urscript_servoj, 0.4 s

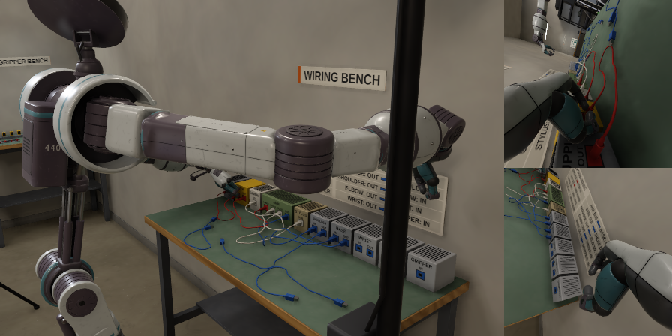R joints 88 67 -76 70 -72 61 122, 762 -584 304, 15 -13 -98, 63 77 0, 14, tips 24 34 133, 26 83 136, 9 55 93. L joints 56 46 -51 52 -53 66 42, 789 395 39, 56 -31 -77, 25 95 -19, 0, tips 32 -44 134, 27 -72 136, 9 -56 78. Torso joints 558. Base. Camera -370 -1276 739, 58 77 -27, 80 -60 -2
servoj([1.5320, 1.1705, -1.3191, 1.2168, -1.2574, 1.0604, 2.1216]) # right
rq_move(224) # right
set_thumb([0.024, 0.034, 0.133]) # right
set_index([0.026, 0.083, 0.136]) # right
set_middle([0.009, 0.055, 0.093]) # right
servoj([0.9728, 0.7952, -0.8915, 0.9085, -0.9204, 1.1578, 0.7339]) # left
rq_move(255) # left
set_thumb([0.032, -0.044, 0.134]) # left
set_index([0.027, -0.072, 0.136]) # left
set_middle([0.009, -0.056, 0.078]) # left
set_torso([0.558])
set_base([0.000, 0.000, 0.0000])

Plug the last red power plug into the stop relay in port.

servoj([1.5331, 1.1709, -1.3187, 1.2177, -1.2577, 1.0608, 2.1222]) # right
rq_move(225) # right
set_thumb([0.024, 0.033, 0.133]) # right
set_index([0.025, 0.082, 0.135]) # right
servoj([0.9740, 0.7964, -0.8916, 0.9104, -0.9209, 1.1592, 0.7331]) # left
rq_move(231) # left
set_thumb([0.028, -0.034, 0.134]) # left
set_index([0.026, -0.081, 0.135]) # left
set_middle([0.009, -0.055, 0.085]) # left
set_base([0.000, 0.000, -0.0001])
